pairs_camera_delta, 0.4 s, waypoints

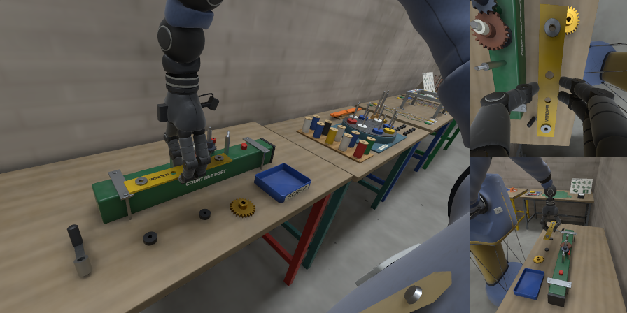R -119 24 514, -11 85 52, 61 47 -64, 34, tips 0 -29 177, 15 28 178, -15 28 178. Camera 472, 11 -85 -51

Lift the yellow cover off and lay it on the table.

position x=-12 y=+86 z=+19 rotation rx=-0.5 ry=-0.1 rz=+0.1 grip=-15 thumb thumb_x=+0 thumb_y=+18 thumb_z=-6 index index_x=+0 index_y=-16 index_z=-5 middle middle_x=+0 middle_y=-14 middle_z=-4
